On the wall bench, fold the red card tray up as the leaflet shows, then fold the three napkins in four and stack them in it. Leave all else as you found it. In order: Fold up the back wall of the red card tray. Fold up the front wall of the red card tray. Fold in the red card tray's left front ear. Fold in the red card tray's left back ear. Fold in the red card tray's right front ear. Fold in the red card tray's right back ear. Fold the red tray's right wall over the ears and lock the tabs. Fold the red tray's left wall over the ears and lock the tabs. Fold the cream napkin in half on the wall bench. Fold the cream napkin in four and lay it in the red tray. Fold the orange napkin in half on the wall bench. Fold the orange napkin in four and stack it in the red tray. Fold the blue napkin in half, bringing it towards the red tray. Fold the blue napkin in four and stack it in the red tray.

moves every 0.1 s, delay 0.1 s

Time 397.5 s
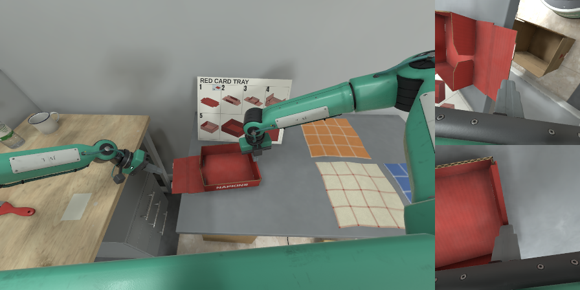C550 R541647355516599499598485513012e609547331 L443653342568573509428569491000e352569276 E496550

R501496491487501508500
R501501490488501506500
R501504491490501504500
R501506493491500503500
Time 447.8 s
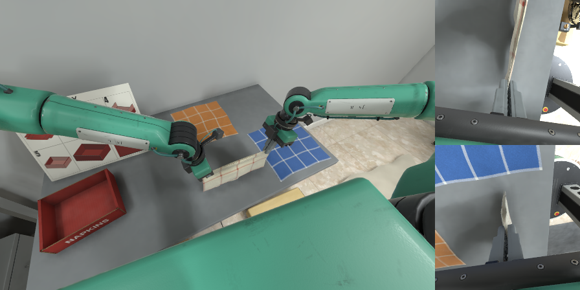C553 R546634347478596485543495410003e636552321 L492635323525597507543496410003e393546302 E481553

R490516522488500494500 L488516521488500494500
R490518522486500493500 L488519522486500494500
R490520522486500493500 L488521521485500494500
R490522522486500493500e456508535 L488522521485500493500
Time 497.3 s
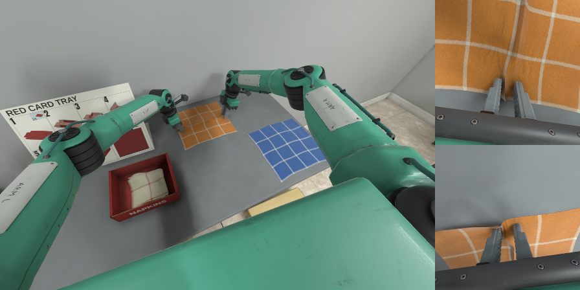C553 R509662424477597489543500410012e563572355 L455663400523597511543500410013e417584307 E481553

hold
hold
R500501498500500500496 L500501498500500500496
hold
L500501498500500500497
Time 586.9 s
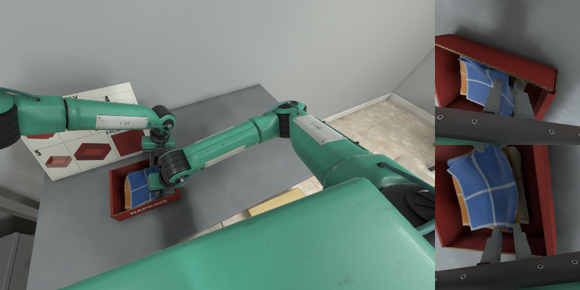C553 R450651312457590501585540534018e557594349 L437650340470590469585540535018e396552303 E481553

R503471500504500489500 L503471500504500489500e480482487
R501469499505500487512 L501469500505500487517e475483483
R500468499506500485500 L500468499506500486500
R500475499505500487500 L500474499505500488500
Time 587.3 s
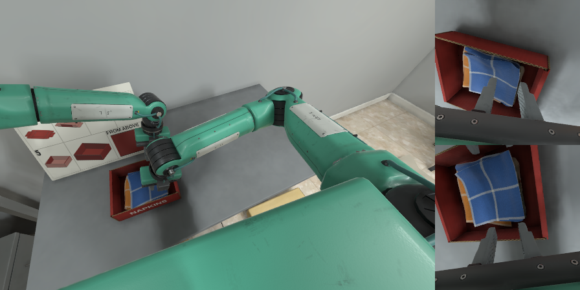C553 R451637313472596508590523536036e545580353 L439637340486596476590523537035e384543295 E481553

R500487499 L500486499
L501497499500500498500
hold
hold
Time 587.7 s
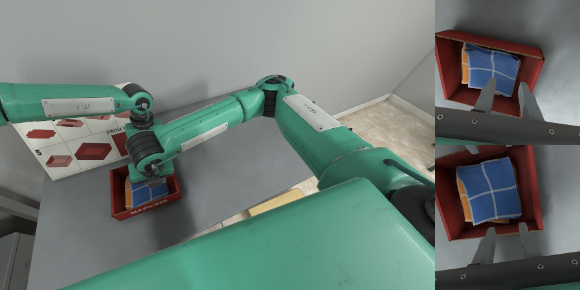C553 R451632313481598511592514537036e542577353 L439632341494598479592514537035e381542292 E481553

L501499499
R501498498500500500506 L500497498500500500506
R507492500500500499500 L494490496
R513485502500500499507 L488483495501500499510
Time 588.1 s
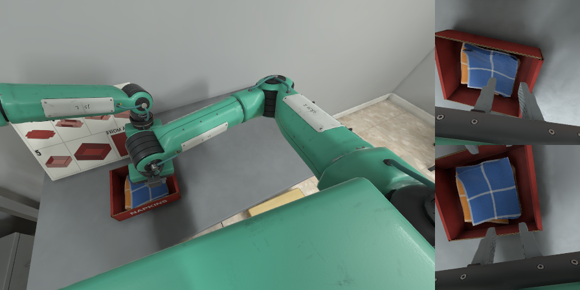C553 R452632313481598511592514537042e542576353 L439632340494598479592514537042e380541291 E481553

R517480503500500498500 L484478494
R518479503500500498506 L483476492501500499506
R519479504500500498500 L482476491501500499500
R521479505500501498506 L481476490501501499506
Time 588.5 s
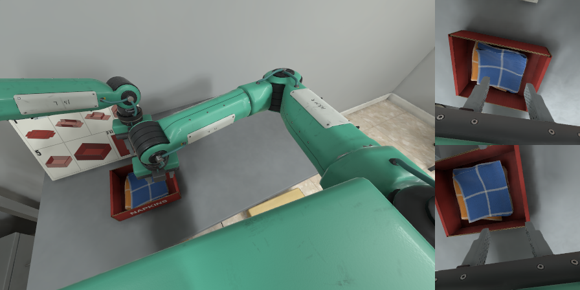C553 R457625314483598511592512537055e546572355 L433624338496598480592512538054e375538286 E481553

R523479506500501498500 L478477488501500499500
R526479506500501498506 L476477486501500499507
R528480508 L473478483500500499500
R531481509500500498506 L471479480500500499506
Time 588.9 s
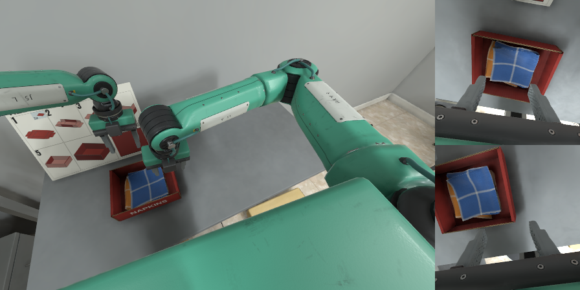C553 R468615317486598511593509536066e558565356 L422613333498598482592509537067e365532273 E481553

R534483510 L469481477501500499500e478493465
R535485511500501498506 L468483475501500499506e479494463
R537487512500501497500 L468486473501500499500
R537488512499500497507 L468488472500501499506
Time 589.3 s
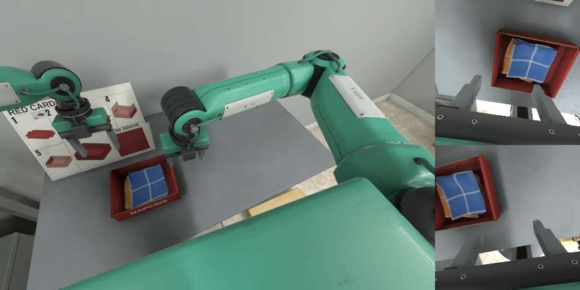C553 R482609322488599511593507535078e573561356 L409606323500599483592507537079e355530256 E481553

R537490512 L469490471500501499500
R536492512500501498506 L471491471500500499506
R535493512 L473492472501500499500
R533494511500501498506 L474494473501500499506e489506463
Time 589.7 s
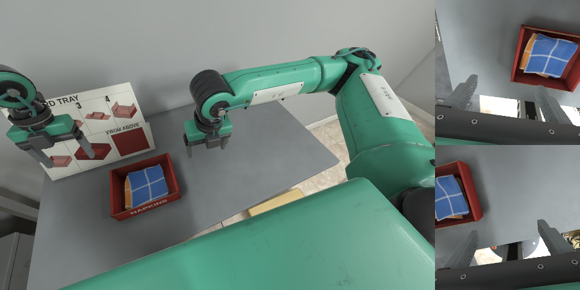C553 R497605328491599510594505535091e591559352 L396602311502599484593504537091e348533238 E481553

R531495509500500498500 L476495474501500499500
R529495509500500498506 L478495475500500499507
R528496509500501498500 L480496476500500499500
R526497508500501497507 L482496478501500499506
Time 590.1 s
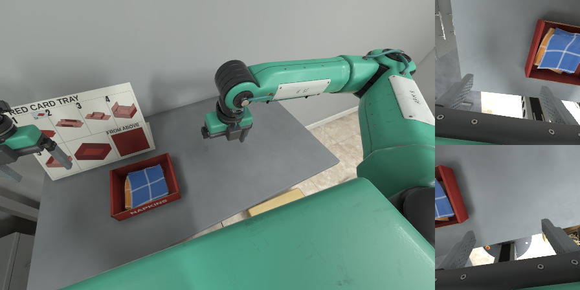C553 R509603332493599510594503534103e604558347 L386600300503599486593502537104e344537223 E481553

R525497508 L483497479501500499500
R522497507500500498500 L485497481
R515498504 L490498488
L497498495500500500500
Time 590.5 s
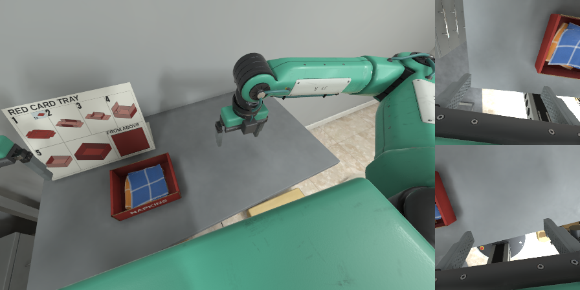C553 R519602336496599510594500534110e612557343 L379600292505599487593500537110e343541212 E481553

hold
hold
hold
hold
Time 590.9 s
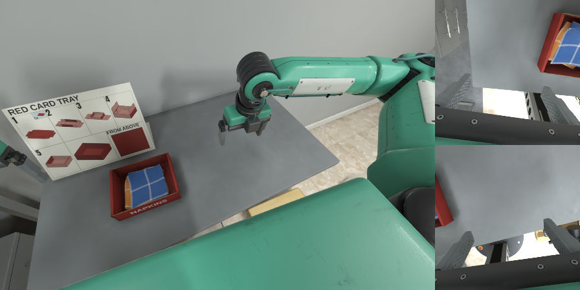C553 R519602336497599510594500534110e613557342 L379600292505599487593500537110e344541212 E481553

hold
hold
L502499499
hold
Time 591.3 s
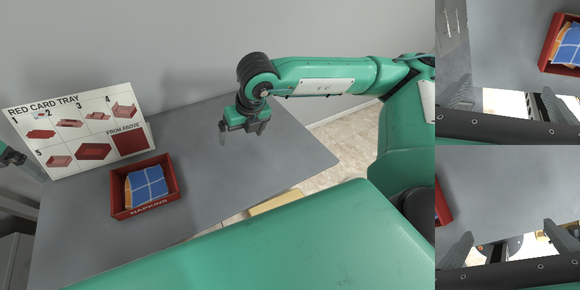C553 R519602336497599510594500534110e612557343 L379599292505599487593500537110e343541212 E481553

hold
hold
hold
hold
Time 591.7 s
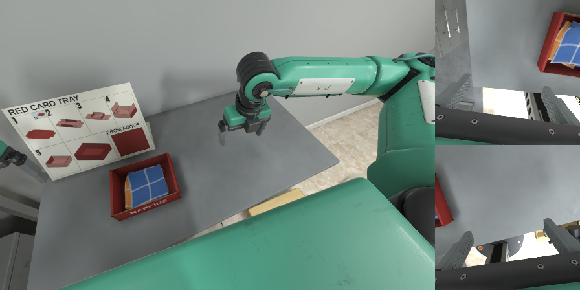C553 R519602336497599510594500534110e612557343 L379599292505599487593500537110e343541212 E481553

hold
hold
hold
hold
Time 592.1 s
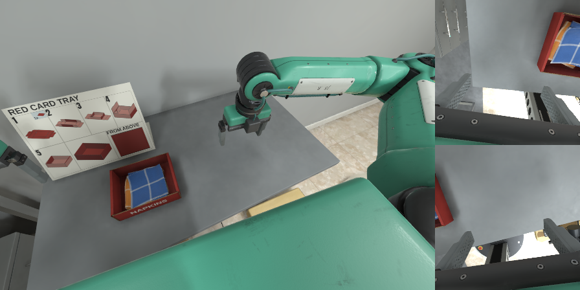C553 R519602336497599510594500534110e612557343 L379599292505599487593500537110e343541212 E481553

done
